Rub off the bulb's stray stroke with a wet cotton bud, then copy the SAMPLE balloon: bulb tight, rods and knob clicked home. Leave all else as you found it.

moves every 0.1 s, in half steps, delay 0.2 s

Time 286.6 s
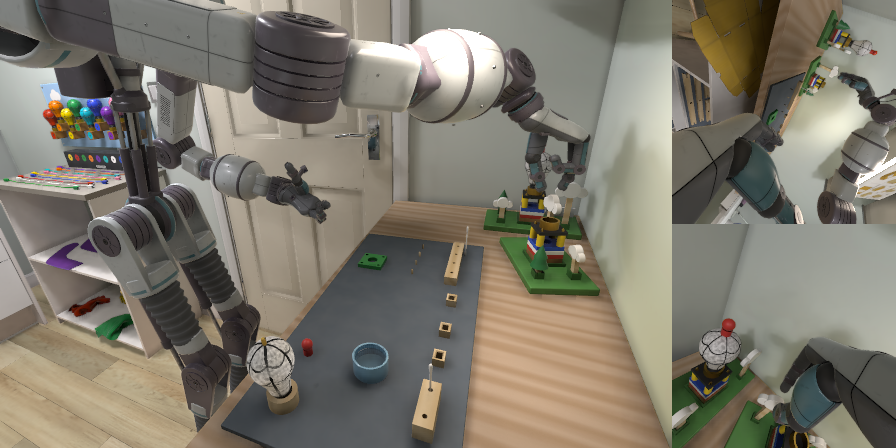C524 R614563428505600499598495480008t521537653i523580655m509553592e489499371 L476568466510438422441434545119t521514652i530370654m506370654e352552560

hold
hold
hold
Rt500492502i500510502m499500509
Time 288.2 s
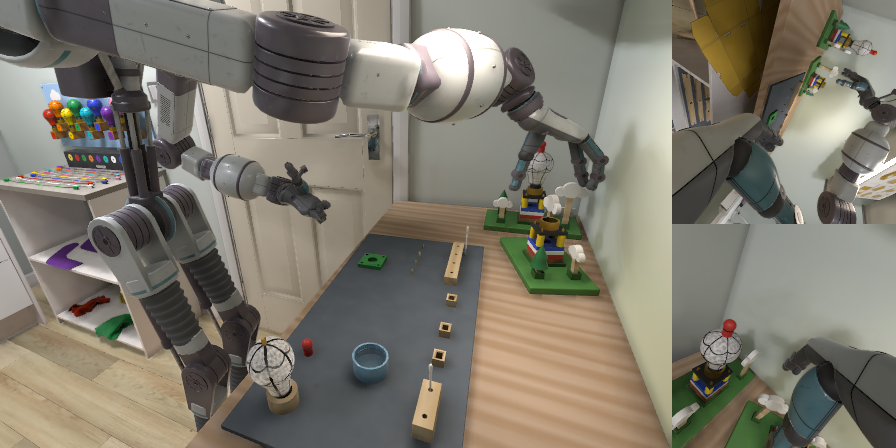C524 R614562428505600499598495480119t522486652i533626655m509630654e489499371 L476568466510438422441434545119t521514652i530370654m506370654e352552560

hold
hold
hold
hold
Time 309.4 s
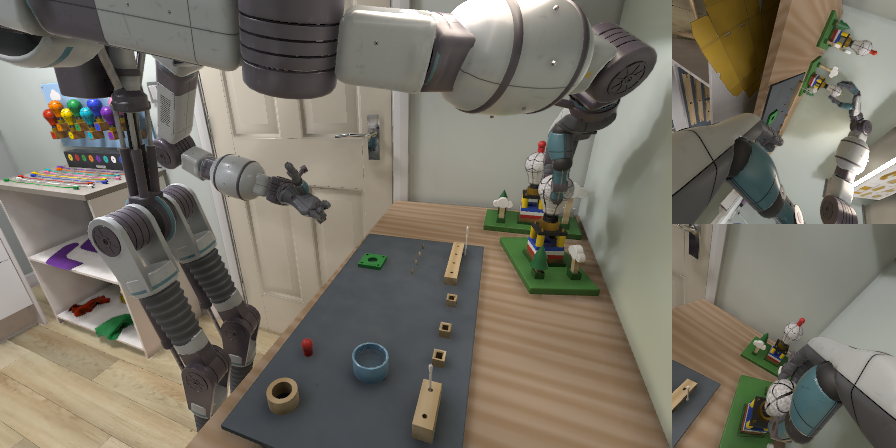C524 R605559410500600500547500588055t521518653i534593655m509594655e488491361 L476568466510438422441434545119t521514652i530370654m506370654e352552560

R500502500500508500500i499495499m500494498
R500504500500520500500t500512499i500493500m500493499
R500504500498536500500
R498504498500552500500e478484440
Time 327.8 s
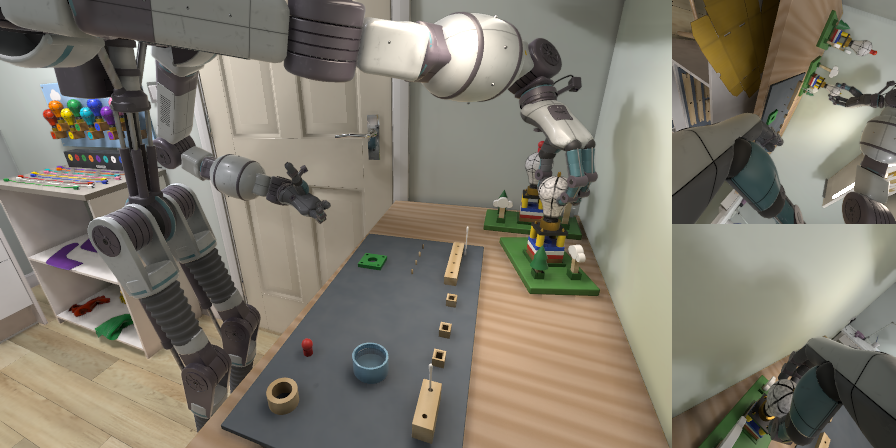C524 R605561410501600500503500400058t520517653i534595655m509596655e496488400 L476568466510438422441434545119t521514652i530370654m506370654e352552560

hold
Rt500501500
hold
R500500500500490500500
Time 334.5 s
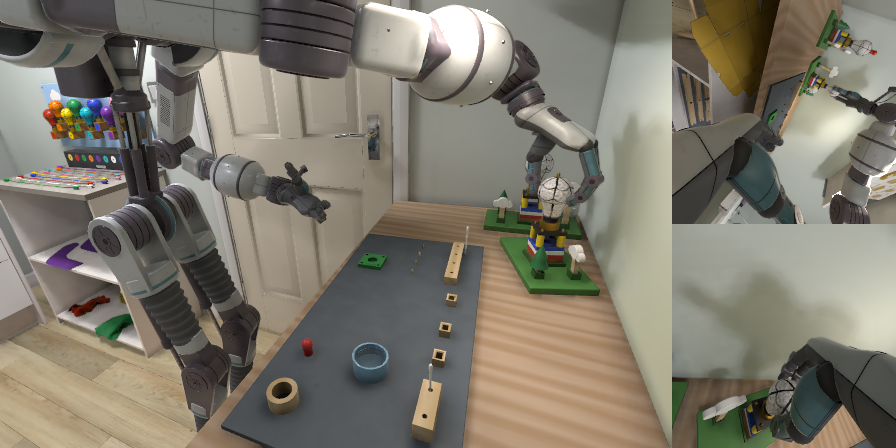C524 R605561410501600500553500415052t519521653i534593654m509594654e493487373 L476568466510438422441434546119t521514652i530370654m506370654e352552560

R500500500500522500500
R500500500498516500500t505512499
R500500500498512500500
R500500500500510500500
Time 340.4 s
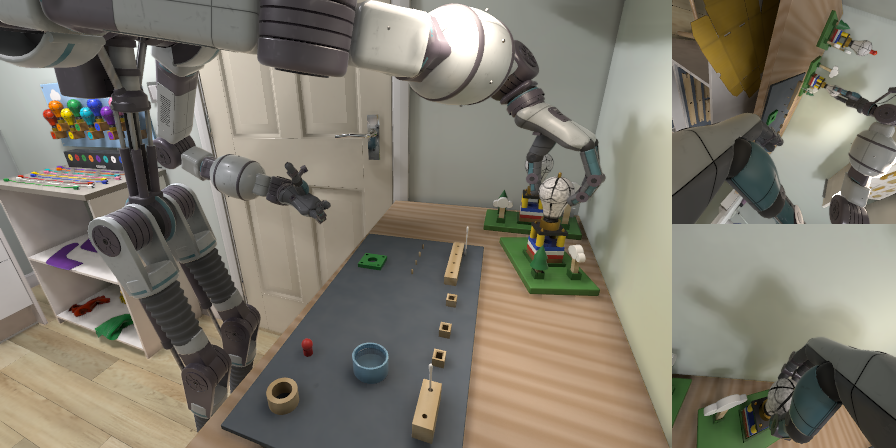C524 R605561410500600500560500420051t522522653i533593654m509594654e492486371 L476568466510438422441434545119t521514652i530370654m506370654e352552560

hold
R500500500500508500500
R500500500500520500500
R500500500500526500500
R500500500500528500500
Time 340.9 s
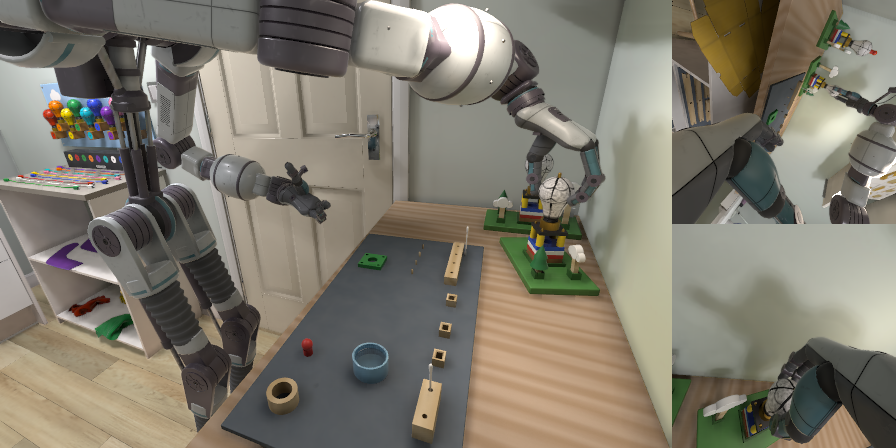C524 R605561410501600500558500419051t522522653i534593655m509594655e492487372 L476568466510438422441434545119t521514652i530370654m506370654e352552560

R500500500500528500500
R498500500500528500500t507526495
R500500500500492500500t510527495m499485496
hold
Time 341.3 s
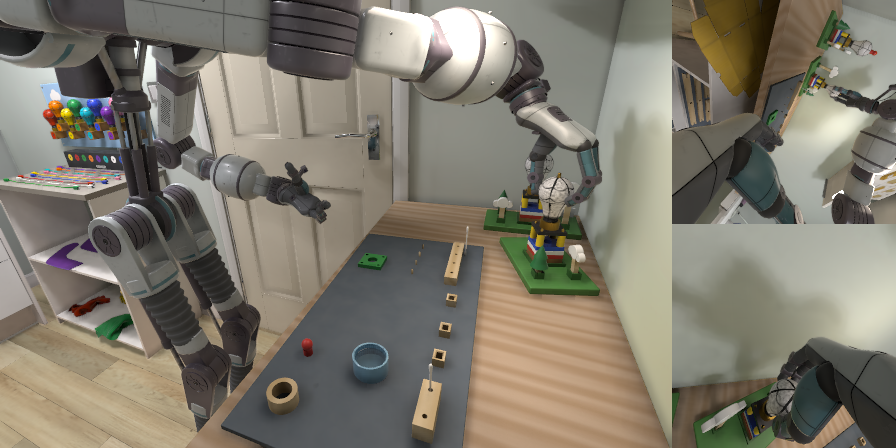C524 R605561410501600500542500409050t516522653i535592654m509594655e494488379 L476568466510438422441434545119t521514652i530370654m506370654e352552560

hold
hold
hold
Rt505515498i498493499m500492498
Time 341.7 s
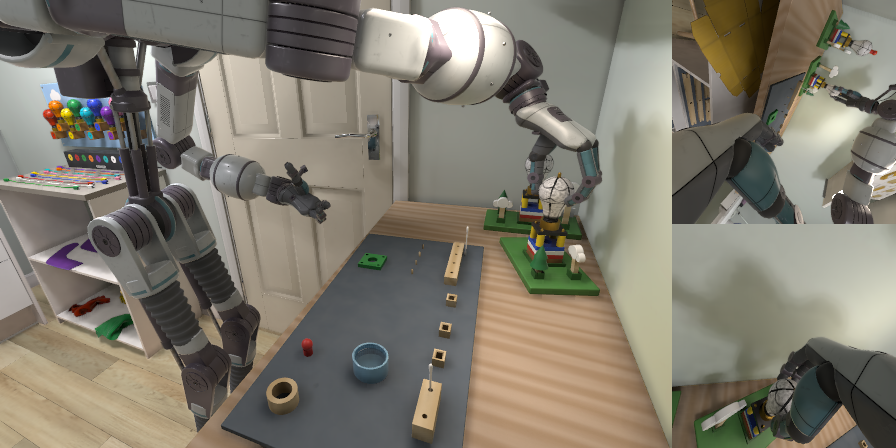C524 R605561410501600501546500411050t519522653i535592655m509594655e493488377 L476568466510438422441434545119t521514652i530370654m506370654e352552560

Rt501501500i500499500m500499500
R498498500t500499500i500501500m500501500
hold
Rt501500500i500501500m500501500
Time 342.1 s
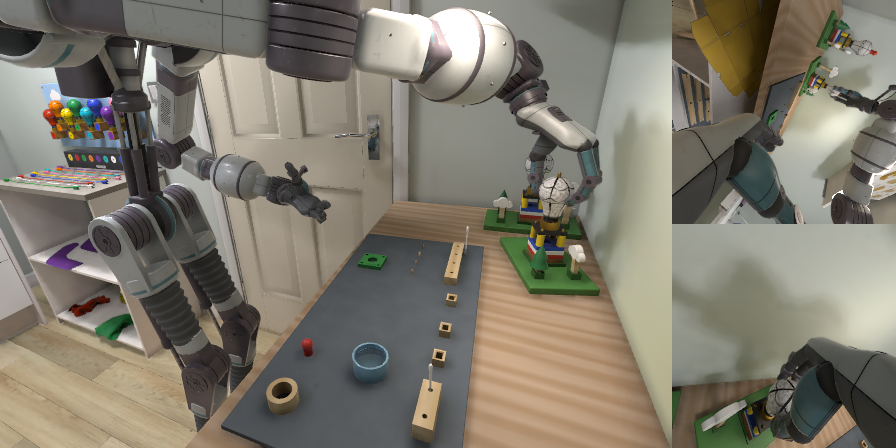C524 R606561410501600500546500411052t519521653i535592655m509594655e493488377 L476568466510438422441434546119t521514652i530370654m506370654e352552560

Ri500501500m500501500
Rt501496500i500505500m500504500
Rt502493500i499510500m500508500
Rt502491500i499510500m500508500
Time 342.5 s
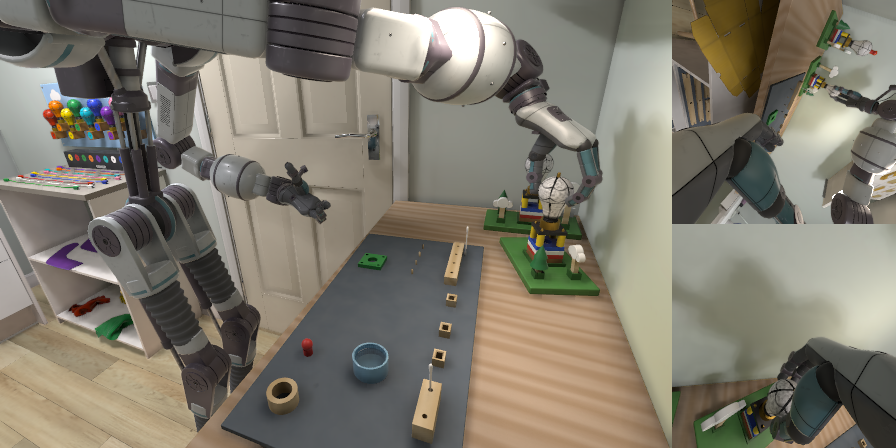C524 R605561410501600500545500411055t519519653i535594655m509596655e493488377 L476568466510438422441434545119t521514652i530370654m506370654e352552560

Rt501495500i499506500m500505499
Rt501499500
hold
hold
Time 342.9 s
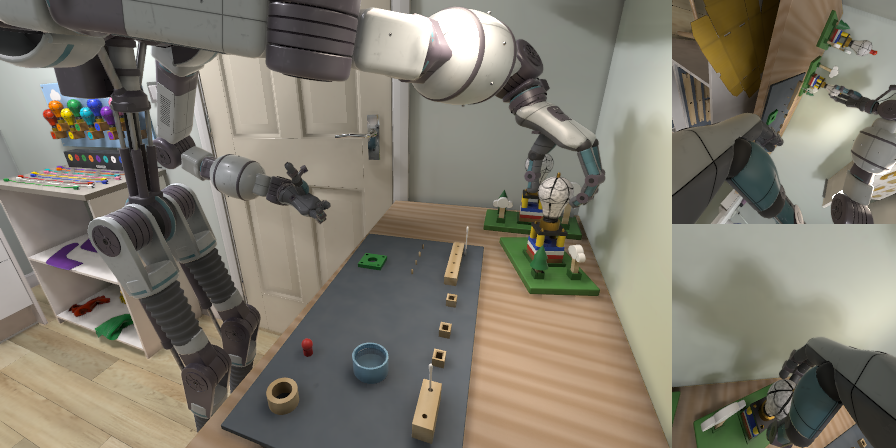C524 R605561410501600500545500411073t521511653i534604655m509604655e493488377 L476568466510438422441434545119t521514652i530370654m506370654e352552560

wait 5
R500494500
R500478500
R500464498
R500458498
R500460500e503474492
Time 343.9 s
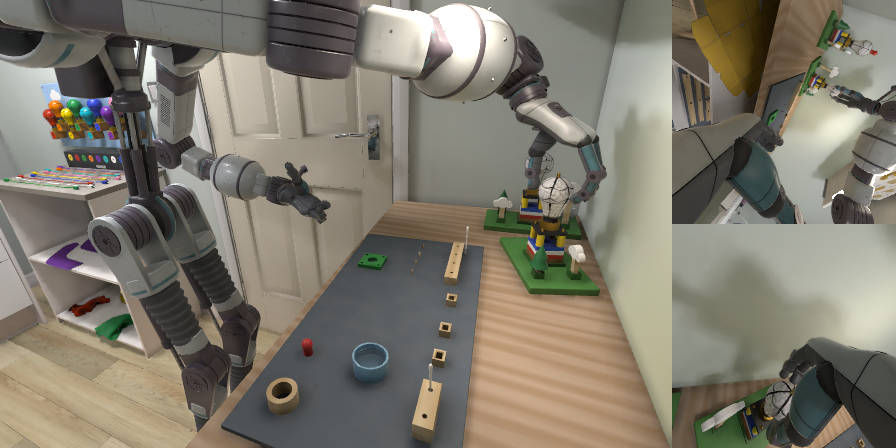C524 R605558410501600500545500411072t521512653i534604655m509604654e493487377 L476568466510438422441434545119t521514652i530370654m506370654e352552560

R502458502
R502462500
R500470500
R500480500
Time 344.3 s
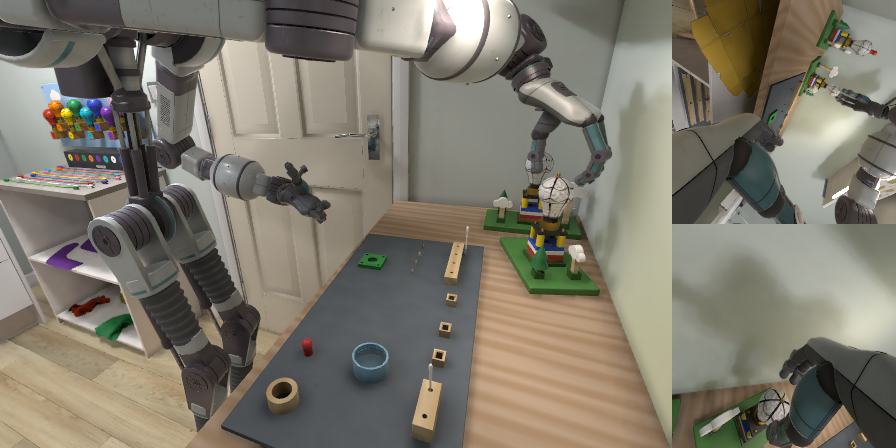C524 R605549410501600500545500411072t521512653i534604655m509604654e494482375 L476568466510438422441434546119t521514652i530370654m506370654e352552560

hold
hold
hold
hold
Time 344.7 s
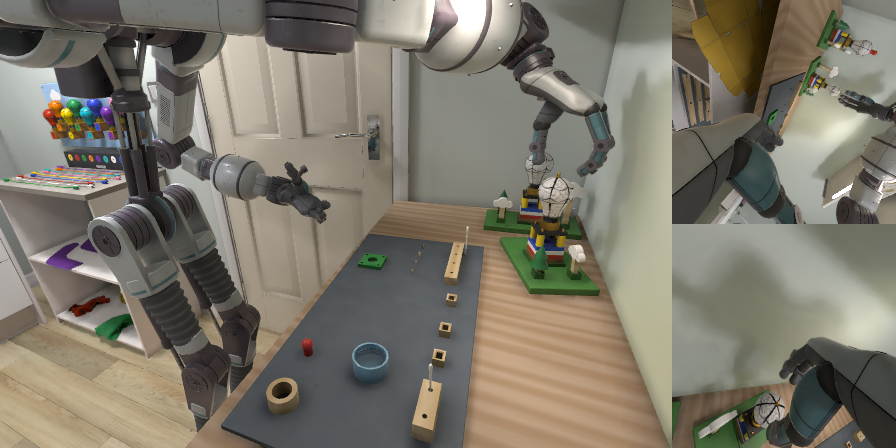C524 R605546410501600501545500411072t521512653i534604655m509604654e494480374 L476568466510438422441434545119t521514652i530370654m506370654e352552560

Rt500499500i499501500m500499500
Rt500495501i497507501m499486496
Rt500486501i493516501m498464479
Rt500480499i493520499m499456457
Rt500481498i492516497m500469450
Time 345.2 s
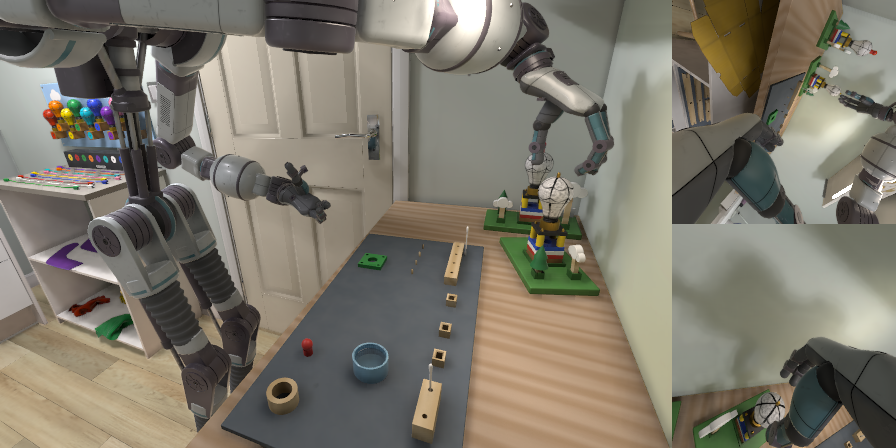C524 R605546410501600500545500411073t521508654i532609656m508595652e494480374 L476568466510438422441434545119t521514652i530370654m506370654e352552560

Ri494509497m501486467
hold
Rm501498492
hold
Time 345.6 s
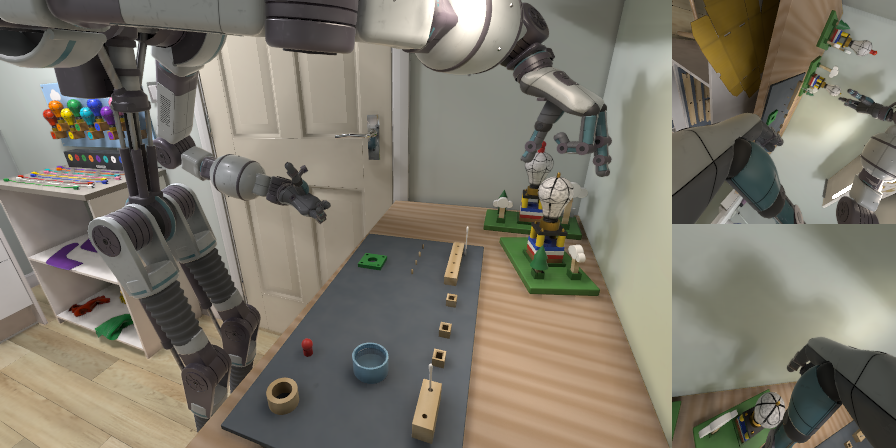C524 R605546410501600500545500411084t521487652i522629653m508555600e494480374 L476568466510438422441434545119t521514652i530370654m506370654e352552560

R489502494t500507501i500497501
R468508486t500510501i499494502
R445514472t500512501i500491502
R426520464500500500500t500511500i500490501e469510413
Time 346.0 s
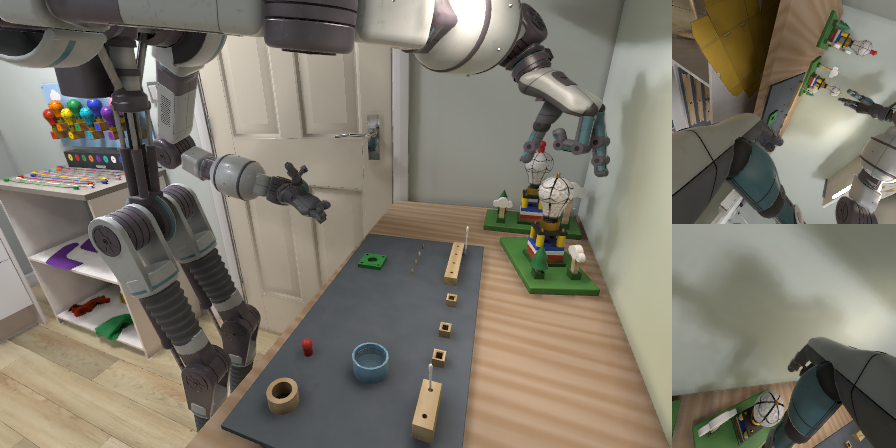C524 R604546410501600500545500411080t521491653i522628653m509554593e494480373 L476568466510438422441434546119t521514652i530370654m506370654e352552560

R415522458t500511500i500489500e462510406
R411524458t500511500i500490500e458512409
R409526457500500502500t500511500i500490500
R409526457t500511500i500490500
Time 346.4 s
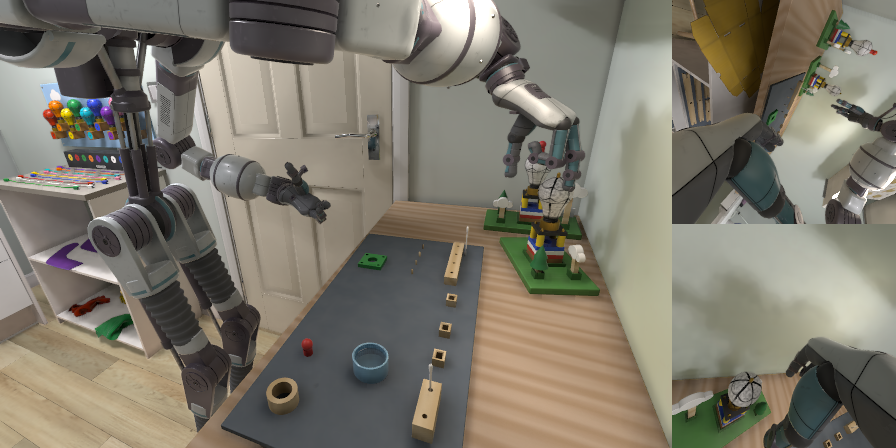C524 R589550402502600500545499411058t521505653i521614655m509554593e488483356 L476568466510438422441434545119t521514652i530370654m506370654e352552560

R409526457498500502500t500510500i500490500
R411524458t500509500i500489500e451510429
R409526457t500508500i500489500e449506430
R409526457t500509500i501489500e447508432
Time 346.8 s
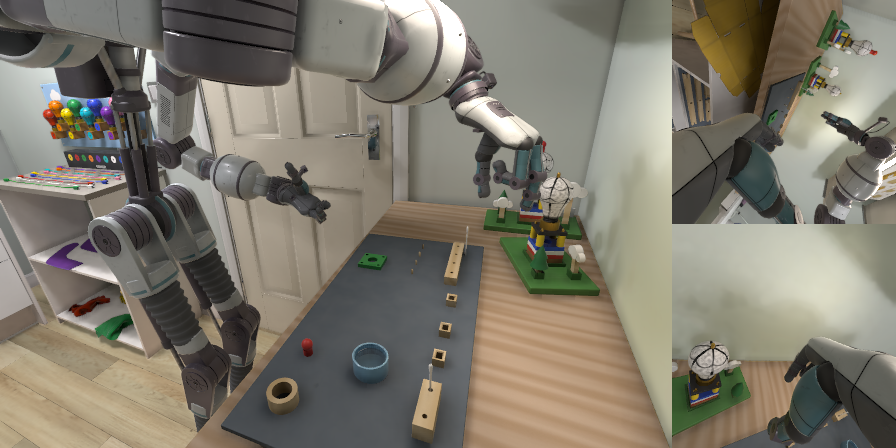C524 R570555394503600499546498411039t521518653i521601655m509554593e478487339 L476568466510438422441433545119t521514652i530370654m506370654e352552560

R409526457t500509500i501489500e444510436
R411524458t500508500i501494500e442510440
R411524458498500502500t500503500i500494500e439508443
R409526457t500499500i500499500e439508445
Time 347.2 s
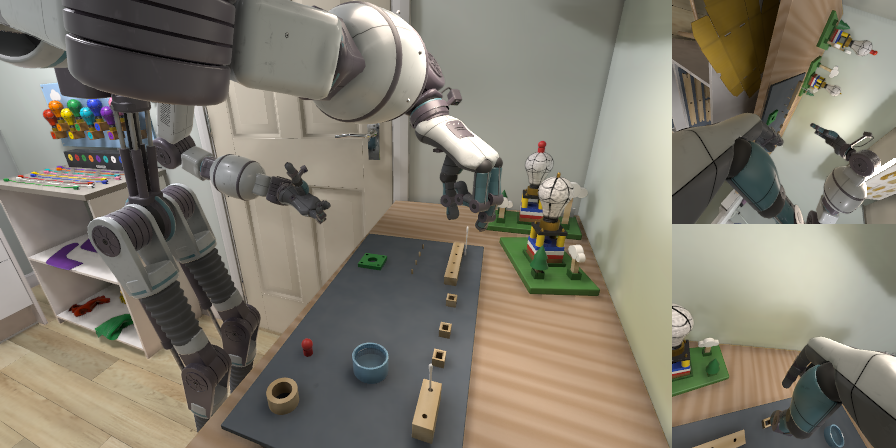C524 R551561385503600499546498411021t521529653i522588655m509554593e466489325 L476569466510438422441433545119t521514652i530370654m506370654e352552560

R409526457t501505499i501492499m500500499e437508447
R411526458t500501500i500498500m500501500e434506449
R411524460t500503499i500496499e434504451
R411526460t500499500i500502500e432502452
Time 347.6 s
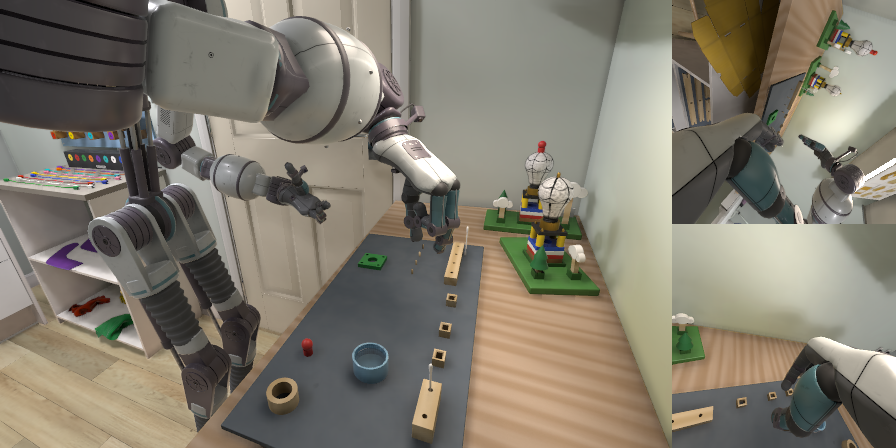C524 R532566377502600498546497411015t522532653i523582655m509554593e453490313 L476569466510438422441433545119t521514652i530370654m506370654e352552560

R411526460498500502500i500502500e430504454
R413524458e427500458
R411526460e425498459
R411524460500500500500e423496461
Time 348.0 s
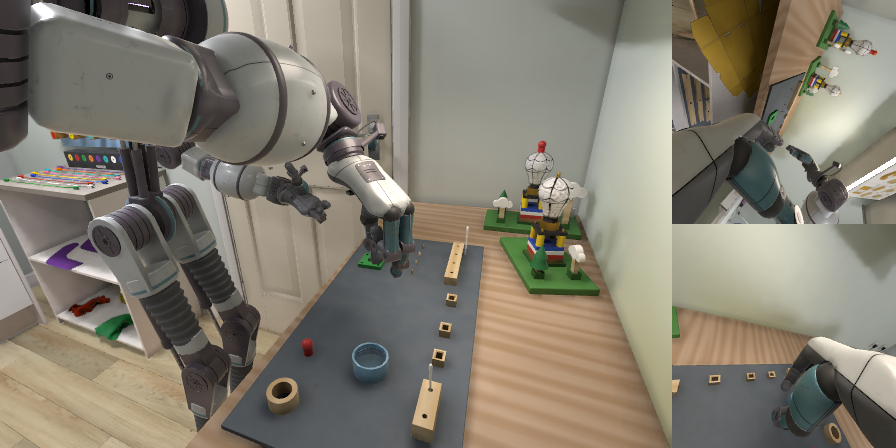C524 R514571368503600497546496411015t522533653i523583654m509555593e439491303 L476568466510438422441434545119t521514652i530370654m506370654e352552560

R411526460e420496463
R411526458e420494465
R419528461
R432534468498500500500
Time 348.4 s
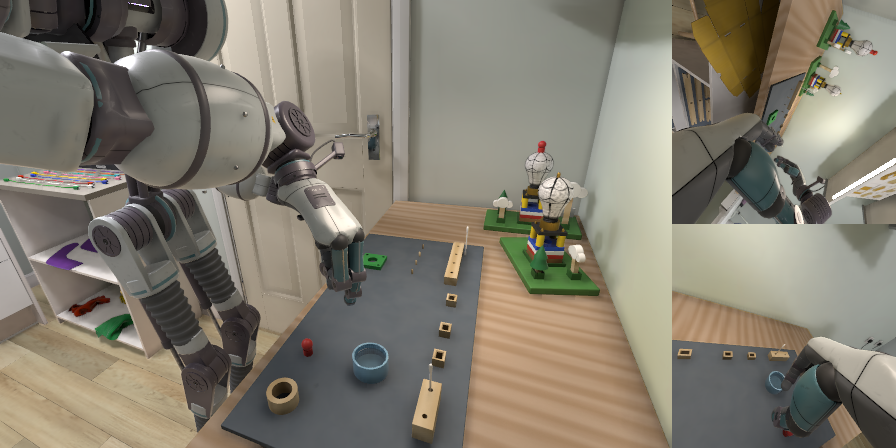C524 R495576360503600497546496411016t522532653i523583655m509555593e423491295 L476569466510438422441433545119t521514652i530370654m506370654e352552560

R454538480
R477540491
R494532497
R500516500
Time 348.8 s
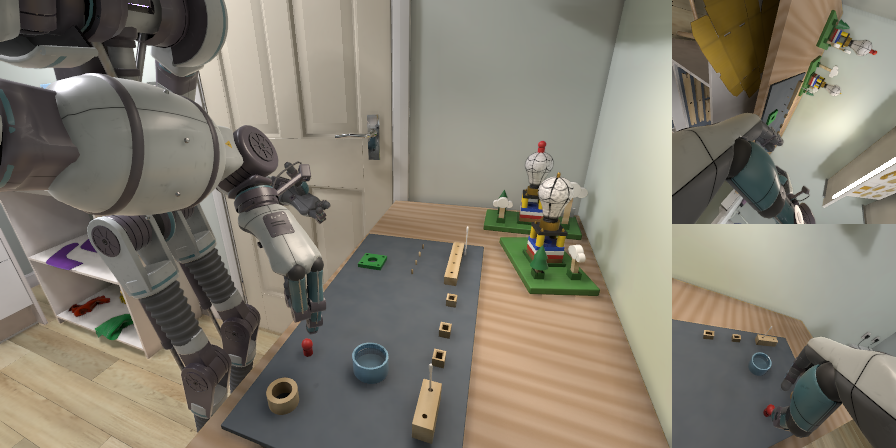C524 R482584354503600496546495412016t522532653i523583655m509555593e409491291 L476568466510438422441434545119t521514652i530370654m506370654e352552560

hold
hold
hold
hold
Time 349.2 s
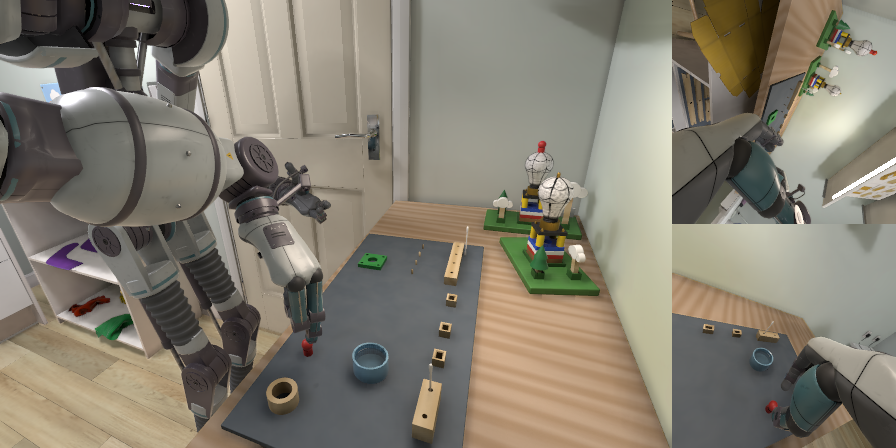C524 R482587354503600496546495412016t522532653i523583655m509555593e409493291 L476568466510438422441434545119t521514652i530370654m506370654e352552560

hold
R500520500e508502503
R500540500
R502544500
R500534500
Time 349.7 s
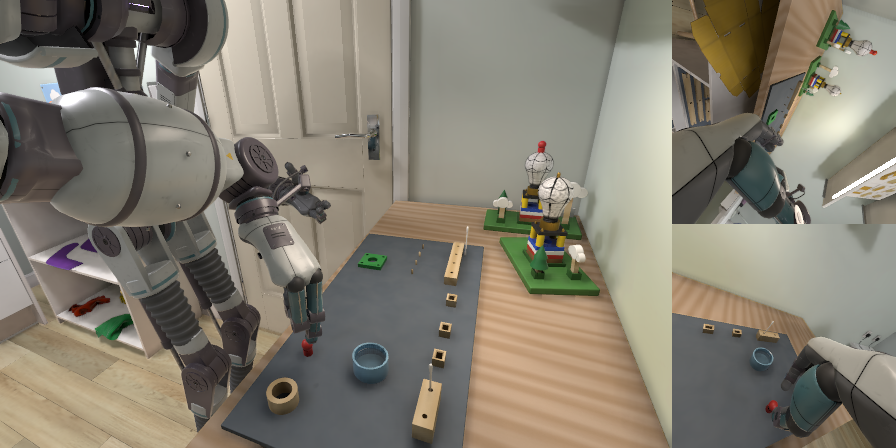C524 R482588354503600496546495411016t522532653i523583655m509555593e410493291 L476568466510438422441434545119t521514652i530370654m506370654e352552560

R500518500
hold
hold
Rt500501500i500499500
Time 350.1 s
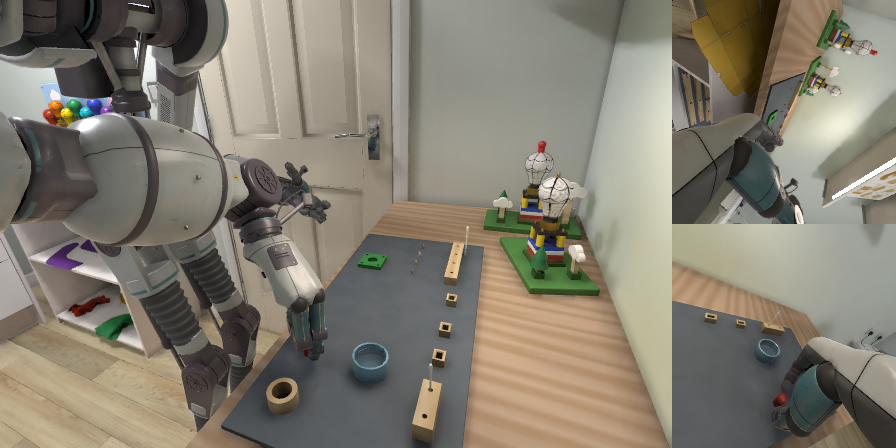C524 R482595353503600495546495411016t522532653i523583655m509555593e411496293 L476568466510438422441433545119t521514652i530370654m506370654e352552560

Rt500504500i500496500
hold
Rt499504500i500496500
Rt500503500i501496500
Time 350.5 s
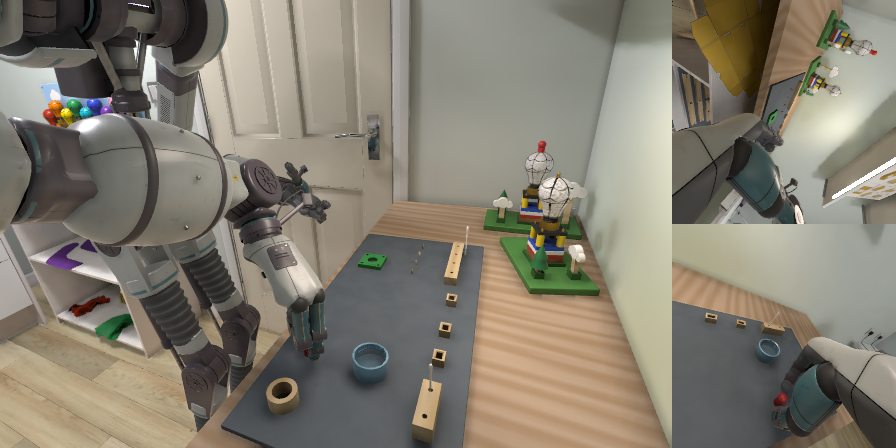C524 R482595354503600496546495412014t522534653i523582655m509555593e411496293 L476568466510438422441434545119t521514652i530370654m506370654e352552560

Rt500503500i501496500
Rt500503500i500496500
Rt500503500i500496500
Rt500504500i500496500
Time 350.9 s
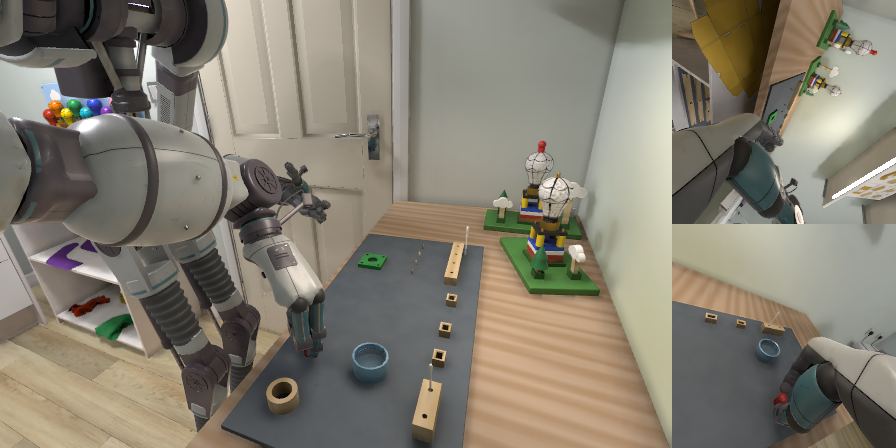C524 R482595354503600496546495412007t521538653i524577655m509555593e411496293 L476568466510438422441434545119t521514652i530370654m506370654e352552560

Rt500502499i500498499m500499499
Rt501505498i501495498m500499496
Rt501506498i501494498
Rm500500496
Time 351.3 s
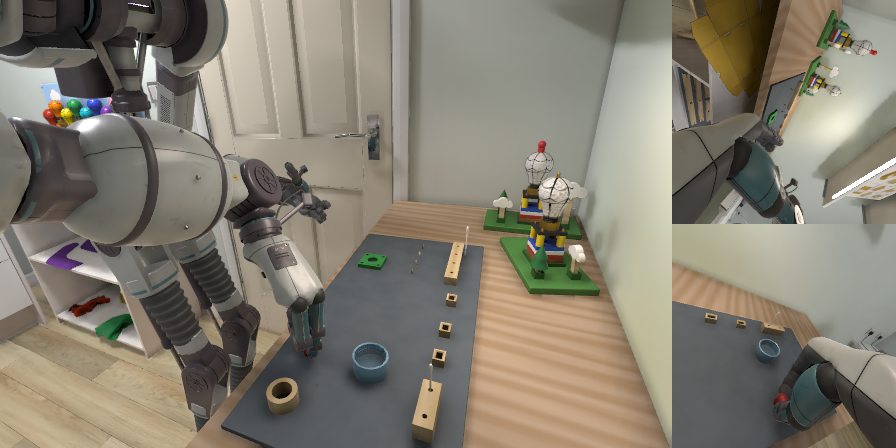C524 R482595354503600496546495412004t521540653i524575655m509555593e411496293 L476568466510438422441434545119t521514652i530370654m506370654e352552560

Rt500506499m500500496
Rm500500496
Rm500500496
hold
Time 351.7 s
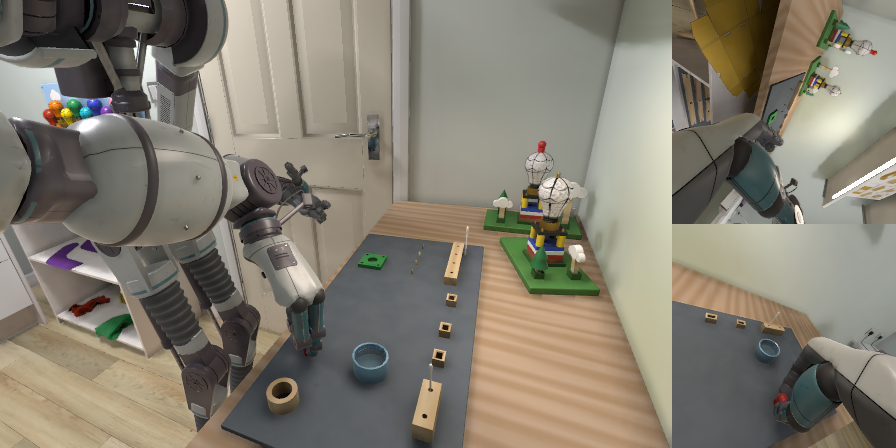C524 R482595354503600496546495412003t522540653i524574655m509554588e411496293 L476568466510438422441434545119t521514652i530370654m506370654e352552560

Rm500500496
Re490510501
Rm500500496e478522501
Re471528502
